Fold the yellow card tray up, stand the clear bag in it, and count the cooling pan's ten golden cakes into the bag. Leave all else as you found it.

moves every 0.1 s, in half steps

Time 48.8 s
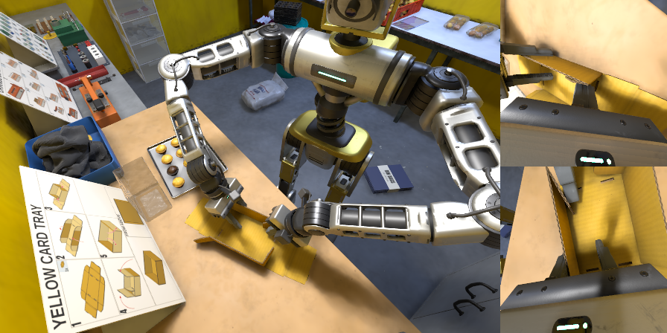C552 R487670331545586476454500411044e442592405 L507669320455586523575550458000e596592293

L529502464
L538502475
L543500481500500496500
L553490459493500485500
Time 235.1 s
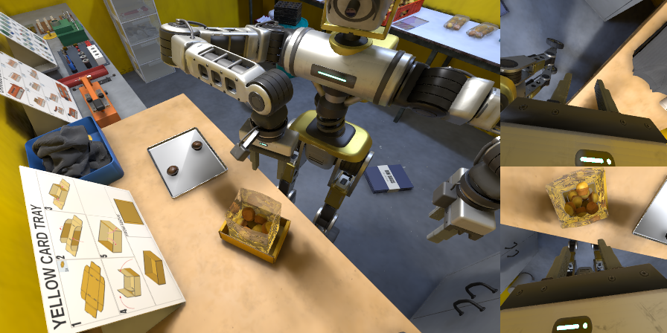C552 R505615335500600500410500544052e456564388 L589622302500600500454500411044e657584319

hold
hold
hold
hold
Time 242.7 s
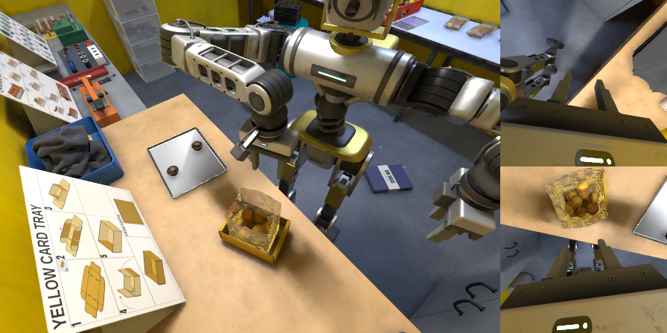C552 R505615335500600500410500544052e456564388 L589622302500600500454500411044e657584319

hold
hold
hold
hold
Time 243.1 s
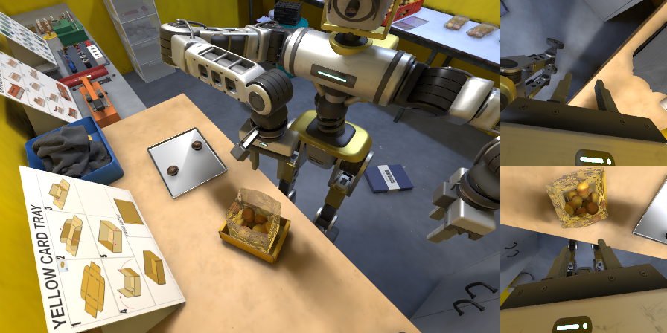C552 R505615335500600500410500544052e456564388 L589622302500600500454500411044e657584319

hold
hold
hold
hold
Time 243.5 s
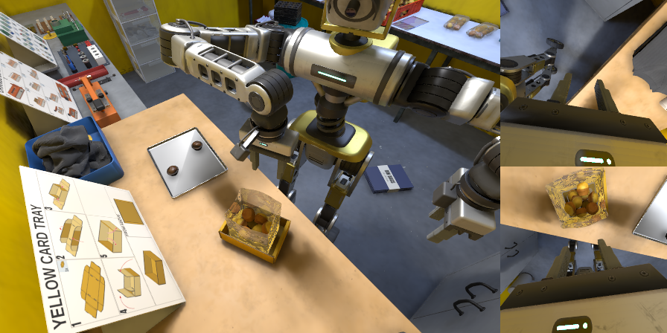C552 R505615335500600500410500544052e456564388 L589622302500600500454500411044e657584319

hold
hold
hold
hold
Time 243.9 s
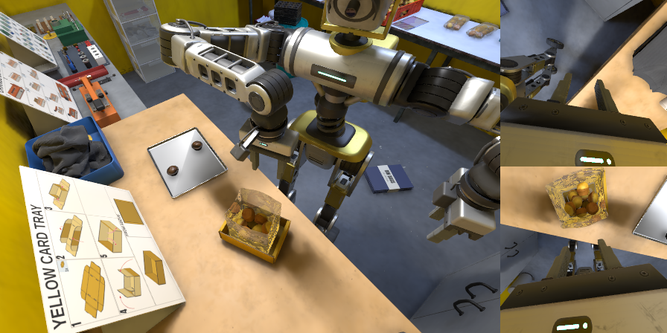C552 R505615335500600500410500544052e456564388 L589622302500600500454500411044e657584319

hold
hold
hold
hold
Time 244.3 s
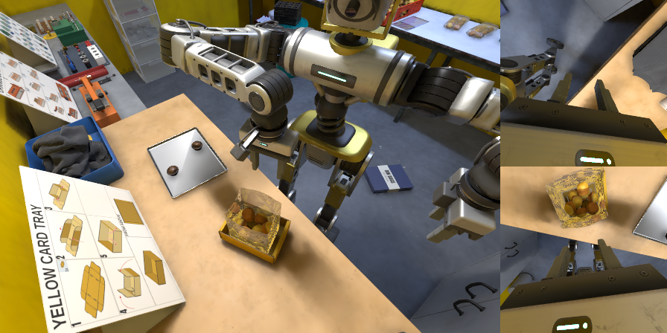C552 R505615335500600500410500544052e456564388 L589622302500600500454500411044e657584319

done
